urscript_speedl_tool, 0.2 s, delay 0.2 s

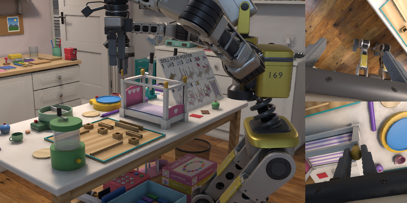R -139 352 1769, 0 100 0, -77 0 64, 20. L -102 179 1105, 0 100 0, 11 0 99, 110. Base. Camera 580, 0 27 96, 100 0 0

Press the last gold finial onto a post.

speedl(in_tool([0.000, 0.000, 0.042, 0.00, 0.00, 0.00]), a=5) # right
rq_move(254) # right
speedl(in_tool([0.000, 0.000, 0.000, 0.00, 0.00, 0.00]), a=5) # left
rq_move(0) # left
set_base([0.000, 0.000, 0.00])
